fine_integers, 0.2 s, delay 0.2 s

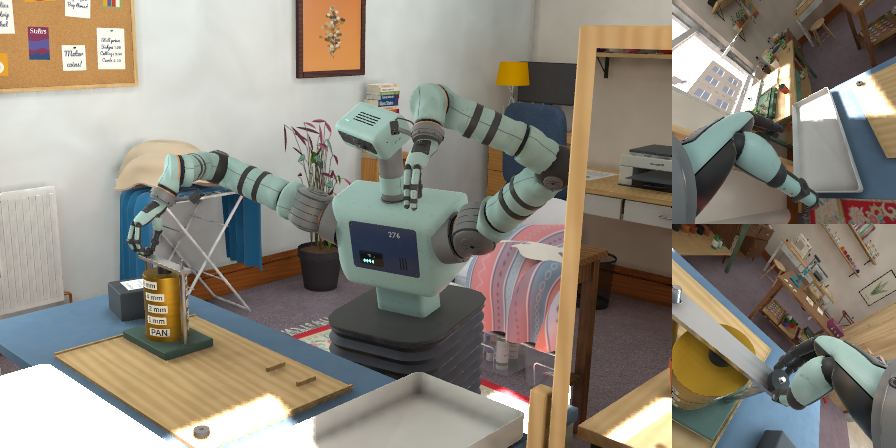R 507 -429 1042, -1 0 -100, 94 -33 -1, 19, tips 4 24 103, 20 54 105, 3 57 105. L 450 238 1233, 0 0 -100, -96 -27 0, 81, tips 13 10 103, 18 -89 104, 3 -90 105. Base. Camera 1831 924 1557, -82 -52 -24, -53 85 1
50713,-42936,104180,-25576,-18194,73,1894,408,2395,10342,1964,5427,10505,331,5671,10530,45011,23809,123277,25075,-18919,-85,8060,1279,1034,10331,1779,-8908,10424,345,-8958,10523,0,0,0

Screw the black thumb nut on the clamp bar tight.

50681,-43078,104238,-26256,-17262,-20,341,2062,5202,9232,1655,3868,9882,325,4630,10113,44979,23697,123315,25078,-18926,-82,8060,1279,1034,10331,1779,-8908,10424,345,-8958,10523,-1,-7,-3
